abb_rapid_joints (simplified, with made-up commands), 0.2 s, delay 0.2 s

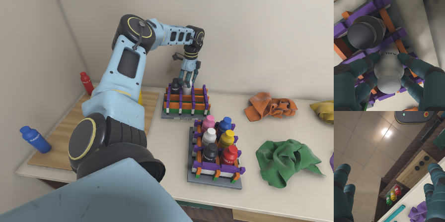R joints -8 126 23 119 -53 83 127, 379 -284 1163, 0 0 -100, 0 100 0, 112, tips 19 -66 131, 19 66 131, -19 66 131, -19 -66 131. L joints -53 120 25 57 -58 75 11, 481 584 1022, 0 1 -100, 88 47 0, 23, tips 19 19 131, 19 -20 131, -19 -20 130, -19 20 130. Torso joints 752. Base. Head 62 45. Camera 92 74 1454, 33 62 -71, 88 -47 0
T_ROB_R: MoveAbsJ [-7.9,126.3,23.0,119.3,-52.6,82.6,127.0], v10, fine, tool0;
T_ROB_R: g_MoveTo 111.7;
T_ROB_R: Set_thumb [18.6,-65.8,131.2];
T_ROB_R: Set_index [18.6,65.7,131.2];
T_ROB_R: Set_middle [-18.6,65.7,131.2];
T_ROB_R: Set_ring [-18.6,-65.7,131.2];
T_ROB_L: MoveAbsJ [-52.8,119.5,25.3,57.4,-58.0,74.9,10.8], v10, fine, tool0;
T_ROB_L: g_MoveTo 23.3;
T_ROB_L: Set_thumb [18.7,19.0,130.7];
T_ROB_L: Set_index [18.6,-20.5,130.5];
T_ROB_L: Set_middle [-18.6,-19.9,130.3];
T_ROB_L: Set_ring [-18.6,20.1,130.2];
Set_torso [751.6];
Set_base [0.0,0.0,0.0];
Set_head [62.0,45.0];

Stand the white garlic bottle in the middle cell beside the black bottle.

T_ROB_R: MoveAbsJ [-8.0,126.4,23.0,119.3,-52.6,82.6,127.0], v10, fine, tool0;
T_ROB_L: MoveAbsJ [-55.3,119.6,25.4,57.3,-57.2,72.4,10.6], v50, fine, tool0;
T_ROB_L: g_MoveTo 8.3;
T_ROB_L: Set_thumb [17.9,5.8,126.4];
T_ROB_L: Set_index [19.6,1.4,121.5];
T_ROB_L: Set_middle [-17.6,0.9,121.4];
T_ROB_L: Set_ring [-17.6,0.0,122.2];
Set_base [0.0,0.2,0.0];
